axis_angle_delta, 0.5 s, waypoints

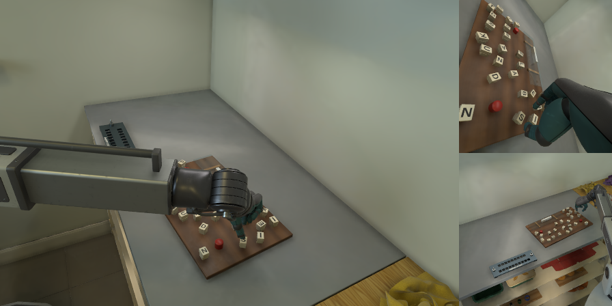R 652 -465 80, 15 -18 -97, 78 63 0, 14, tips 15 24 122, 15 70 123, 7 36 87, -9 32 78, -19 32 71. Base. Camera 218 -823 654, 60 59 -54, 72 -69 6

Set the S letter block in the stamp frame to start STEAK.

position: 0.6 -0.1 -4.2; rotation: 0.21 -0.07 -0.98 0.3; gripper: 1.4; thumb: -0.1 0.0 0.0; index: -0.1 0.1 0.0; ring: 0.0 0.0 -0.1; little: 0.1 0.0 0.0
